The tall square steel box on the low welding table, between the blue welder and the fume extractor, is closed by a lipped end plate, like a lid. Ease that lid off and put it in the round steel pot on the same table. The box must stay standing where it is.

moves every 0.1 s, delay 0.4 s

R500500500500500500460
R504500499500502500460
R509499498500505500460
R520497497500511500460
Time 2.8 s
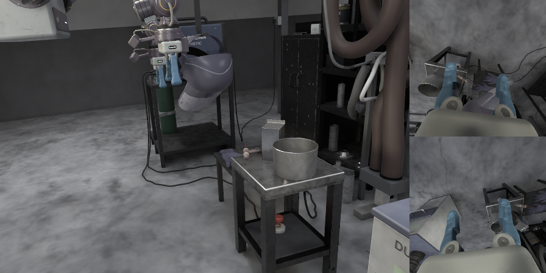C519 R478531448500600500471500596072e455421430 L458544524500600500471500596072e433436542

R531496496500517500460
R540495495500522500467
R544494494500524500500
R546494493500526500500
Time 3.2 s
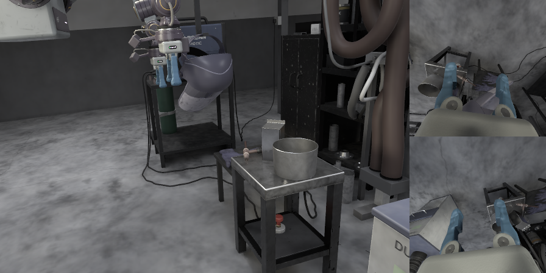C519 R479530446500600500475500597049e455421429 L458544525500600500471500596072e433436542

R547494493500526500500
R548494493500526500500
R548494493500526499500
R548494493500527499500
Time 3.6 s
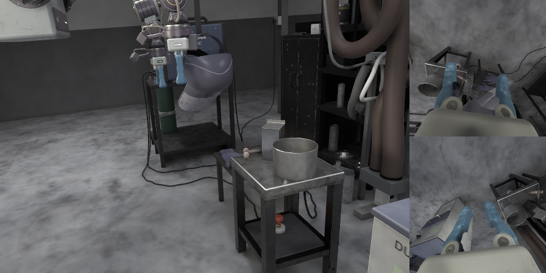C519 R486529435500600500500500600016e456421421 L458544524500600500471500596072e433436542

R547494493500527499500
R547494493500527500500
R547494492500526500500
R547494492500526500500
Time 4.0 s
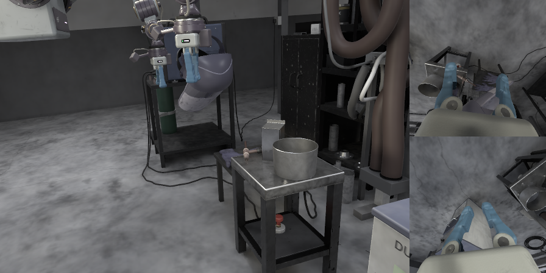C519 R494527422500600500528500596016e457423413 L458544524500600500471500596072e433436542

R547494492500526499500
R547494493500526499500
R548494493500526499500
R548494494500526500500
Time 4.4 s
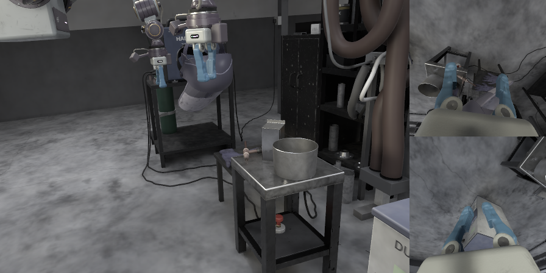C519 R502525409500600500555500584016e458426406 L458544524500600500471500596072e433436542

R548494493500526500500
R547494493500527500500
R547494493500527499500
R547494493500526499500
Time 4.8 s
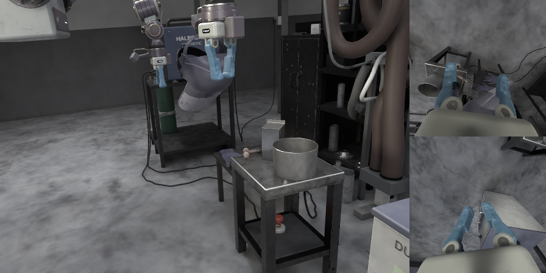C519 R510523396500600500576500565016e459430401 L458544524500600500471500596072e433436542

R546494493500526499500
R541495494500522499500
R533496496500518499500
R522498497500512499500
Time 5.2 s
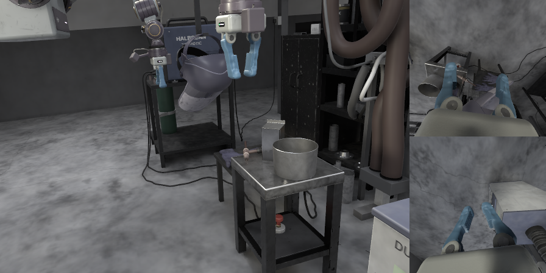C519 R518521383499600500592500540016e462437398 L458544524500600500471500596072e433436542

hold
hold
hold
hold
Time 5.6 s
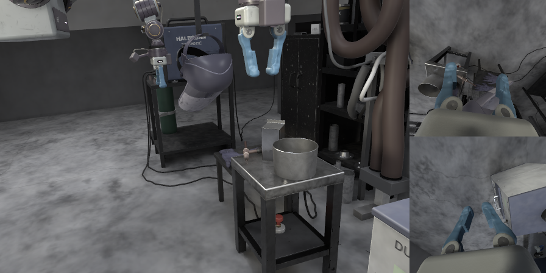C519 R524519374500600500598500519016e466446396 L458544524500600500471500596072e433436542

hold
B501500503
B502500510
B504500521
B505500532
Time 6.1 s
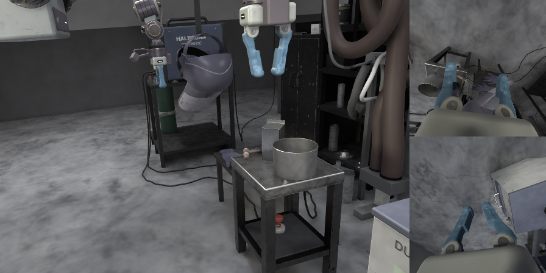C519 R524519373500600500599500517016e466447396 L458544524500600500471500596072e433436542

B507500543
B509500552
B511500560
B512500567
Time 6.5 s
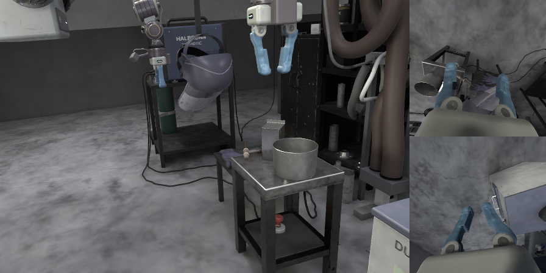C519 R531519381500600500597500522016e471447401 L456544529500600500466500594072e430436545

B513500573
B514500578
B514500581
B514500583
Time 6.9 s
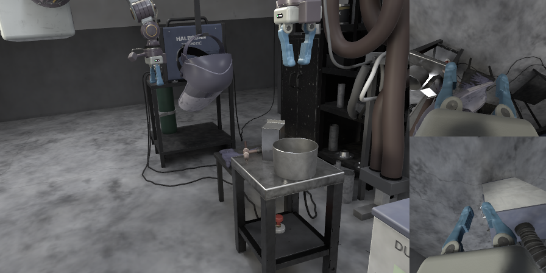C519 R548519408500600500592500539016e486447418 L450544542500600500451500587072e421436553

B515500584
B515500582
B514500579
B513500575
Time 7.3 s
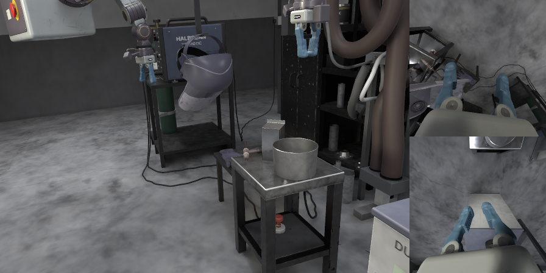C519 R564519450500600500581500559016e501447446 L437544557500600500432500573072e407436562

B512500570
B511500563
B510500555
B508500546
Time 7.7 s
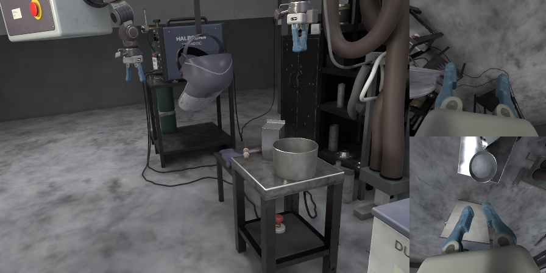C519 R569519494500600500565500576016e509447476 L422544570500600500417500555072e391436567

B506500537
B504501526
B502501515
hold
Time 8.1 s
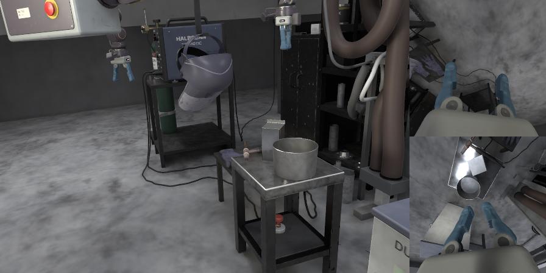C519 R567519523500600500553500585016e511447493 L410544575500600500409500542072e381436568

hold
hold
hold
hold
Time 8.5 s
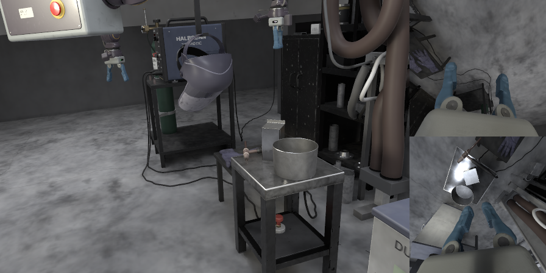C519 R564520536500600500547500588016e510447504 L404544577500600500407500536072e375436568

R500501500 L500501500
R500504500e500504500 L500504500e500504500
R500509500e500509500 L500509500e500509500
R500516500e500516500 L500516500e500516500
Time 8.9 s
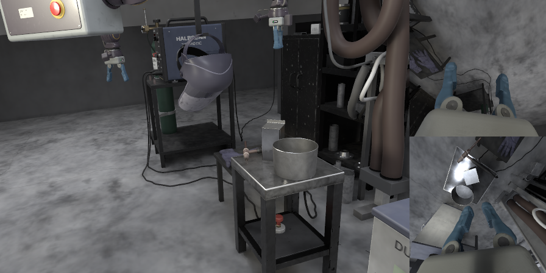C519 R565519535500600500547500588016e510447504 L404544577500600500407500536072e375436568

R500522500e500522500 L500522500e500522500
R500528500e500527500 L500528500e501528501
R500533500e501530500 L500533500e502532501
R500533500e501531500 L500533500e502532501
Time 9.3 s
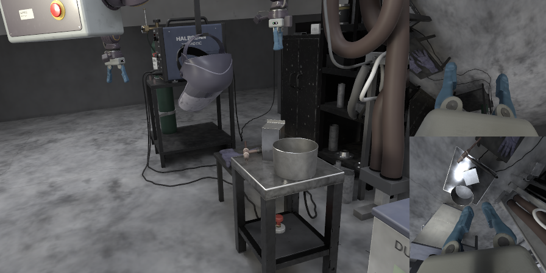C519 R565522536500600500547500588016e510449504 L404546577500600500407500536072e375438568

R500532500e501530500 L500532500e501531501
R500528500e500528500 L500528500e500528500
R500528500e500528500 L500527500e499528500
R500528500e500528500 L500528500e499528500
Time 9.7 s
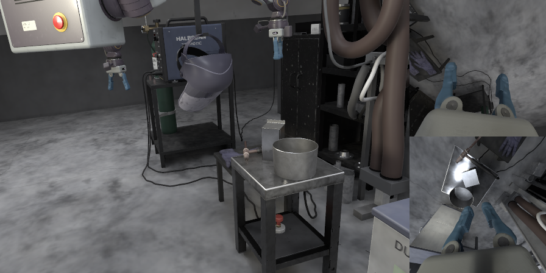C519 R565531535500600500547500588016e510458504 L404556577500600500407500536072e376448568

R500529500e500529500 L500529500e500529500
R500528500e500529500 L500529500e500529500
R500529500e500529500 L500529500e500529500
R500528500e500528500 L500528500e500528500
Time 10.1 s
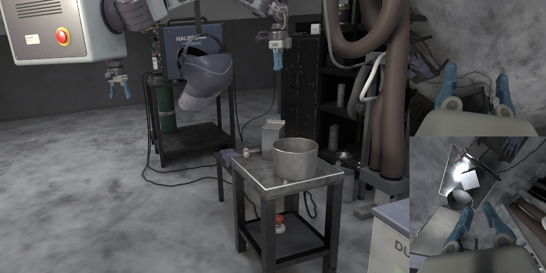C519 R565540535500600500547500588016e510467504 L404565577500600500407500536072e376457568

R500528500e500528500 L500528500e500528500
R500528500e500528500 L500528500e500528500
R500527500e500528500 L500527500e500527500
R500527500e500527500 L500527500e500527500
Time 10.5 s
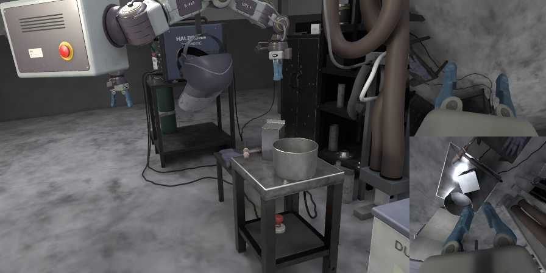C519 R565550535500600500547500588016e510476504 L404574577500600500407500536072e376466568

R500526500e500527500 L500526500e500526500
R500526500e500526500 L500526500e500526500
R500526500e500526500 L500526500e500526500
R500526500e500526500 L500526500e500526500
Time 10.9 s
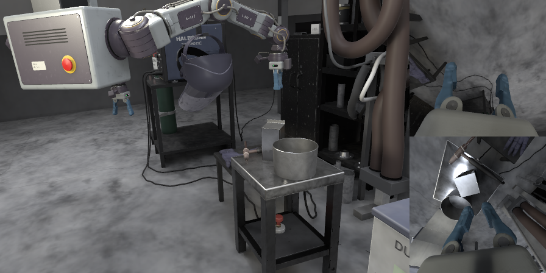C519 R565558536500600500547500588016e510484504 L404583577500600500407500536072e376475568

R500526500e500526500 L500526500e500526500
R500525500e499525500 L500524500e499525499
R500521500e499524500 L500521500e498522498
R500516500e499518500 L500516500e498517498
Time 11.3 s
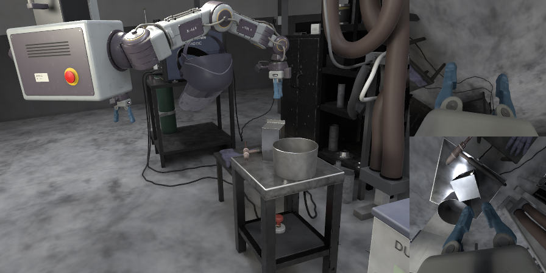C519 R565566536500600500547500588016e510493504 L404591577500600500407500536072e376483569

Re499511500
hold
hold
hold
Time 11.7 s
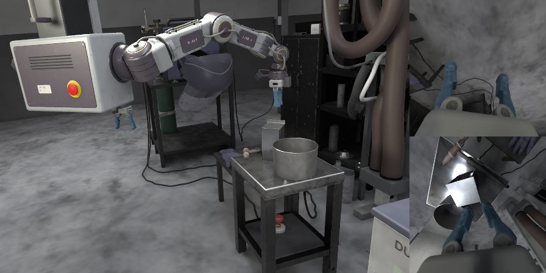C519 R565573535500600500547500588016e510500504 L404598577500600500407500536072e375490568

hold
R499508501
R498516502
R496526504
R496532505
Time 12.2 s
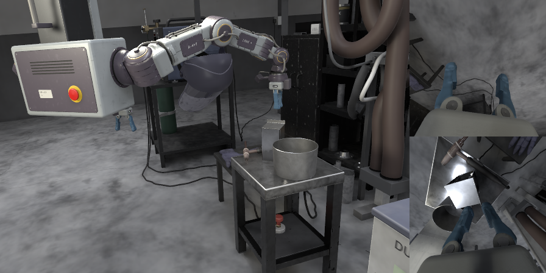C519 R565574536500600500547500588016e510501504 L404599577500600500407500536072e375491568

R496532504
R498528502
R499521501
R500515500
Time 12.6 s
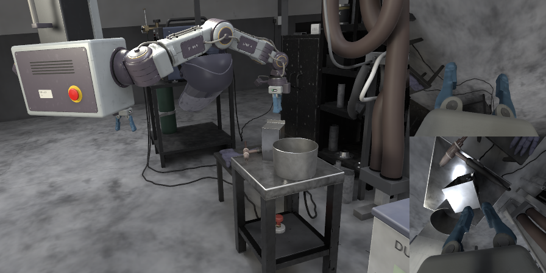C519 R564581536500600500547500588016e511505505 L405599577500600500407500536072e375491568

hold
hold
hold
R500501500500499500484
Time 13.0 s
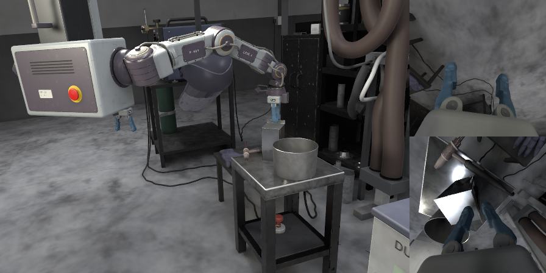C519 R563588537500600500547500588016e511510506 L404599577500600500407500536072e375491568

hold
hold
hold
R500501500
hold
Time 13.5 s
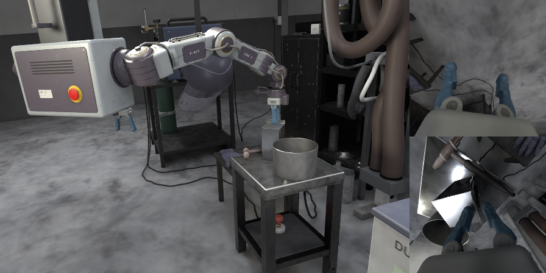C519 R563589537500600500547500588016e511510506 L405599577500600500407500536072e375491568

hold
hold
hold
hold
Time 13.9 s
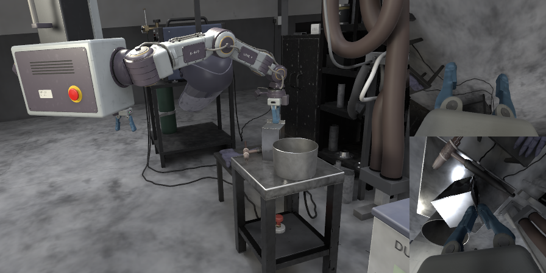C519 R563589537500600500547500589001e512510506 L404599577500600500407500536072e375491568

R500494500
R500487499
R501480497
R502478492500499500500
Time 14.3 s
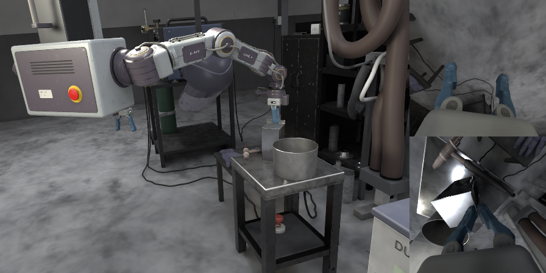C519 R563589537500600500547500589000e512510506 L404599577500600500407500536072e375491568

R503480483500495500500
R505485472501489500500
R508491458501483500500
R510496448501479500500
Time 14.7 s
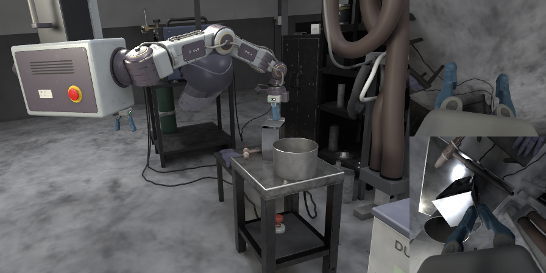C519 R563585536500600500546500589000e511506505 L404599577500600500407500536072e375491568

R511499442501478500500
R511503441501478500500
R509510447501480500500
R507518456500483500500
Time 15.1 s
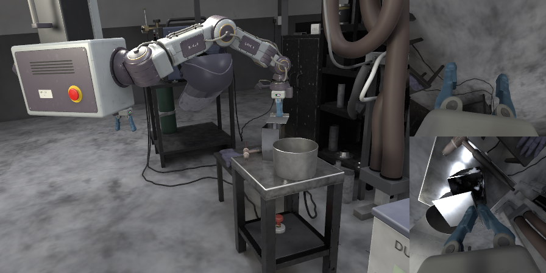C519 R565581528501600501535499594000e512501500 L404599577500600500407500536072e375491568

R505523471500489500500
R503523484
R502517493
hold
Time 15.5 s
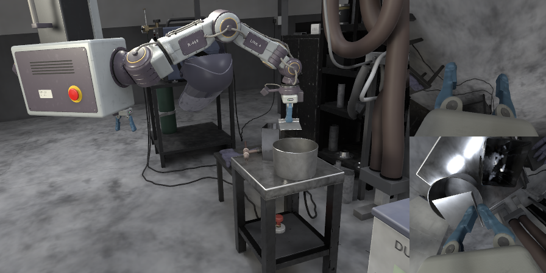C519 R570583508500600503511497599000e515499489 L405599577500600500407500536072e375491568

hold
R500501500
hold
hold
